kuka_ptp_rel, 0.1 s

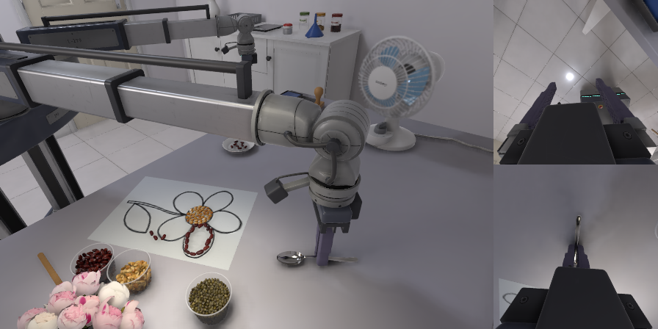R joints 30 235 224 0 -90 -26, 798 -593 17, 0 0 -100, -6 -100 0, 6. L joints 7 122 153 0 -90 -7, 720 251 17, 0 0 -100, 0 -100 0, 80. Torso joints 517. Camera 676 -898 425, 1 82 -57, 100 -5 -5

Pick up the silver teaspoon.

R: PTP_REL {A1 -0.18, A2 -1.7, A3 -1.6, A4 -0.01, A5 0.00, A6 -4.78}
R: GRIP(0.4)
